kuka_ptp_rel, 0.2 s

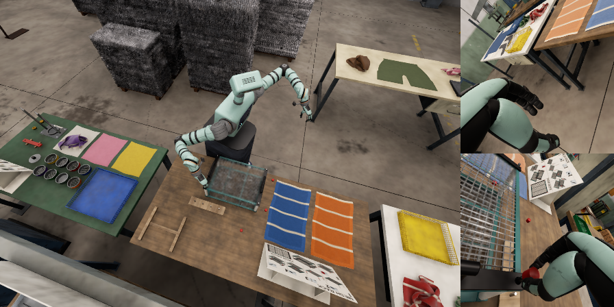R joints -50 28 77 135 110 -96 25, 107 -542 994, 0 0 -100, 93 -38 0, 4, tips 12 27 104, 13 51 105, 5 38 52. L joints 65 93 -51 122 98 -67 54, 472 293 1051, 0 0 -100, -96 28 0, 40, tips 13 -13 105, 18 -66 105, 4 -65 105. Torso joints 251. Base. Camera 462 -874 2125, -25 47 -85, 86 51 2

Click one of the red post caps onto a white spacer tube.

R: PTP_REL {A1 0.39, A2 -0.34, A3 -0.57, A4 0.01, A5 -0.68, A6 0.10, A7 -0.27}
R: GRIP(0.0)
L: GRIP(40.5)
